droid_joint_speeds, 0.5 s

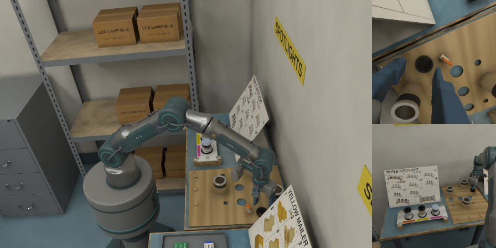R joints 23 47 75 2 62 -70, 628 -246 53, -6 5 -100, -72 69 8, 61. Torso joints 101. Base. Camera 389 -1159 1183, -2 80 -60, 99 -5 -10

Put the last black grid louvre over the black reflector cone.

[0.00, 0.09, 0.03, 0.00, -0.12, -0.01, 0.33, 0.000, 0.000, 0.000, 0.000]
